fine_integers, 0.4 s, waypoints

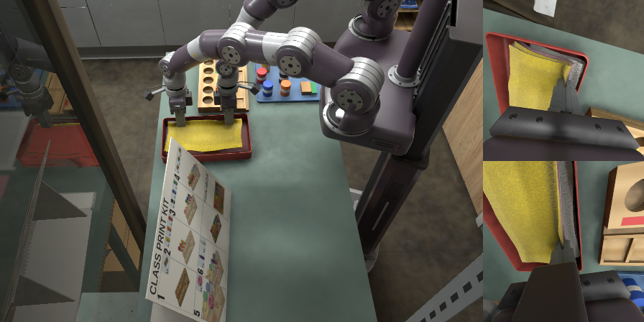R 432 82 45, -5 13 -99, 41 -90 -14, 4. L 581 140 44, -6 13 -99, 40 -90 -14, 4. Base. Camera 92 964 1120, 19 -55 -81, -95 -32 0
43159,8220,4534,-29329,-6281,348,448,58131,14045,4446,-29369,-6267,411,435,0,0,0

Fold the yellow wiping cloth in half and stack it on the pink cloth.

43222,8031,4334,-29342,-6259,333,0,58091,13928,4300,-29395,-6241,395,0,-17,-6,-2
